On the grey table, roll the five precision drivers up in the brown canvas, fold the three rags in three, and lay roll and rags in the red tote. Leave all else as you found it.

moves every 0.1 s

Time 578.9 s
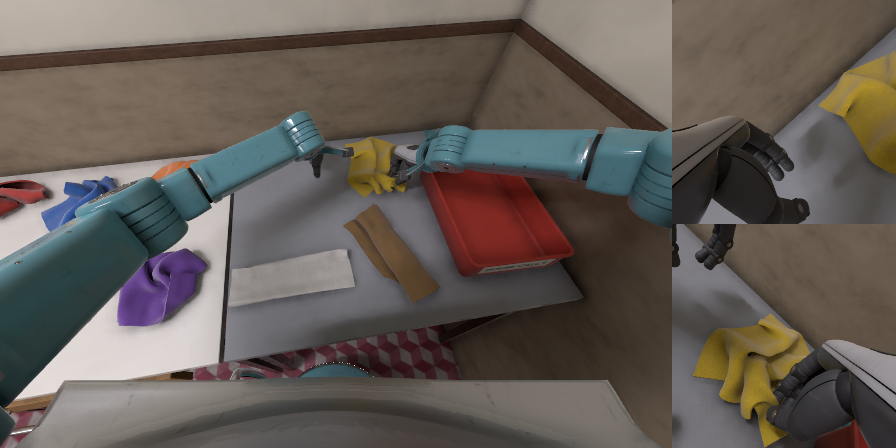C558 R544631366495600502476497597000t516541623i521555624m504556624e599551295 L490626373505600506514505401033t515477624i521429625m504429625e437574295 E500557

R505485502499495503500 L515500493501495499500
R505485502499495503500 L516501492500494499500
R506484502499494504500 L517500492500494500500
R506484502499494504500 L516500493500495500500
R505485502499495503500 L516500493500495500500
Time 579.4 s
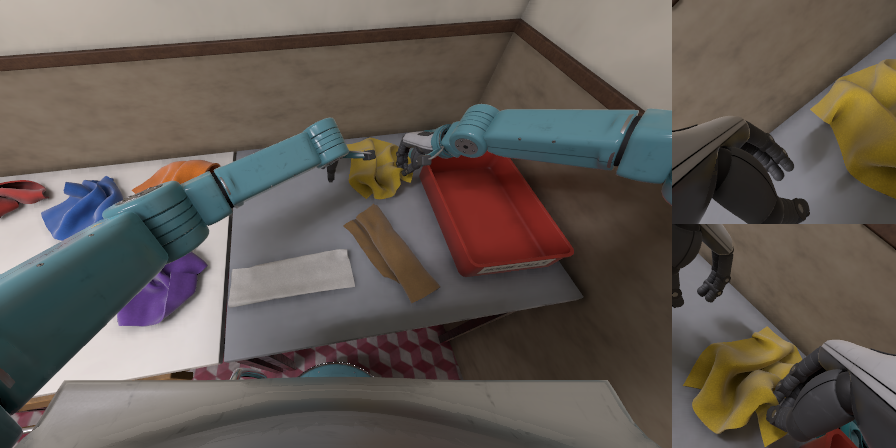C558 R546623367488599500467497594000t516541623i521555624m504556624e603546294 L498626369505600507523505403033t515477624i521429625m504429625e445575295 E500557

R505487501499495503500e504491499 L514500493500495499500
R504489501499496503500 L511500495500496499500
R503492501499497502500 L508500496500497500500
R501496501 L505500498
R500499500
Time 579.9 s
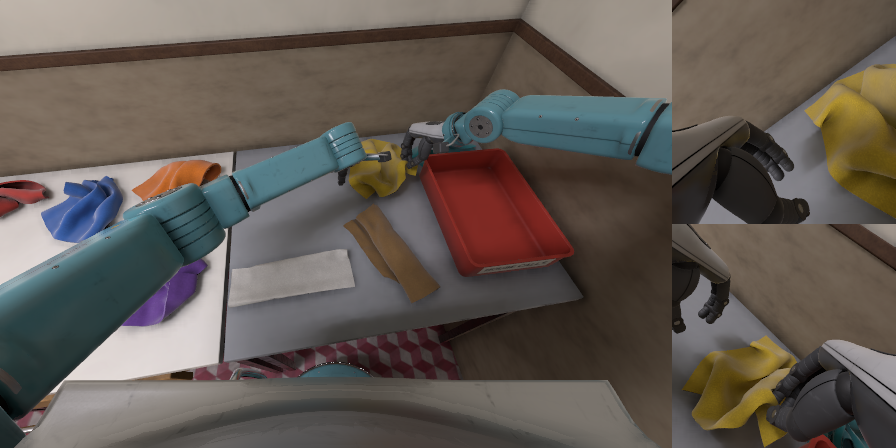C558 R548617368484599497460496592000t516541623i521555624m504556624e605543293 L504626366505600507530505405033t515477624i521429625m504429625e450575294 E500557

hold
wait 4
R501501499
hold
hold
hold
